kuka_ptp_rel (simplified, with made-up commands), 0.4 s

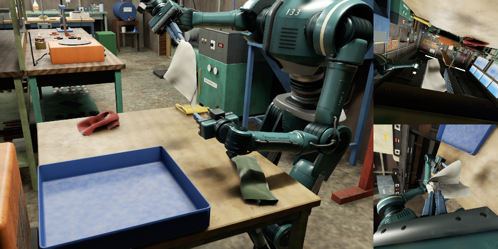R joints 85 43 -67 92 129 -82 12, 449 -81 365, -22 73 -65, 54 -46 -70, 5. L joints 11 6 1 91 96 -92 108, 422 65 153, -2 -100 -1, 99 -2 -11, 44. Torso joints 434. Base. Camera 873 958 518, -37 -85 -37, -92 40 2

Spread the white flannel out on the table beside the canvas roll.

R: PTP_REL {A1 0.01, A2 0.02, A3 0.01, A4 0.05, A5 0.00, A6 0.01, A7 0.02}
R: GRIP(5.2)
L: PTP_REL {A1 8.95, A2 -1.09, A3 -5.35, A4 -11.16, A5 1.80, A6 -5.68, A7 4.88}
